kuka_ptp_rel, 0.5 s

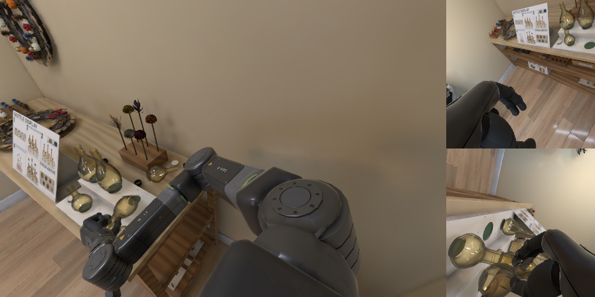R joints 60 27 -97 107 -8 -96 32, 493 -138 942, 49 -73 -47, 83 55 0, 15, tips 14 33 124, 24 62 125, 7 63 125, -10 42 56, -22 42 51. L joints 112 80 -86 108 97 -76 8, 422 362 1223, 0 -1 -100, -92 38 0, 44, tips 15 -17 124, 24 -77 125, 6 -76 125, -10 -40 66, -21 -39 59. Torso joints 386. Base. Head -57 40. Camera 38 -70 1489, 42 -65 -64, -84 -54 0

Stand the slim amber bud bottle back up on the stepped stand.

R: PTP_REL {A1 0.41, A2 1.16, A3 1.59, A4 1.17, A5 2.20, A6 0.97, A7 -0.20}
R: GRIP(0.0)
R: SET_thumb({thumb_x 1.3, thumb_y 5.9, thumb_z -3.1})
R: SET_index({index_x -0.7, index_y -3.8, index_z -1.9})
R: SET_middle({middle_x -0.7, middle_y -2.5, middle_z -1.1})
L: GRIP(44.2)
